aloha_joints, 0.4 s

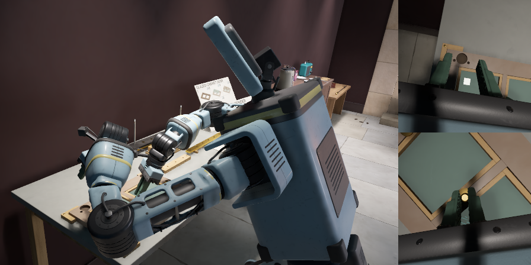R joints 110 0 -99 88 -114 59 38, 480 158 55, 24 38 -89, 84 -54 0, 12. L joints 83 59 -46 118 -126 83 43, 565 310 179, 60 -4 -80, -8 -100 -1, 40. Torso joints 392. Base. Camera -180 935 707, 45 -81 -37, -86 -51 8
[1.441, 1.031, -0.801, 2.065, -2.199, 1.443, 0.754, 0.37, 1.916, 0.005, -1.720, 1.539, -1.989, 1.030, 0.657, 0.11, 0.392, 0.000, 0.000, 0.000]

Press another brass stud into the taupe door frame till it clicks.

[1.441, 1.031, -0.801, 2.065, -2.198, 1.443, 0.753, 0.37, 1.898, 0.002, -1.730, 1.527, -2.008, 1.016, 0.658, 0.00, 0.392, 0.000, 0.000, 0.000]
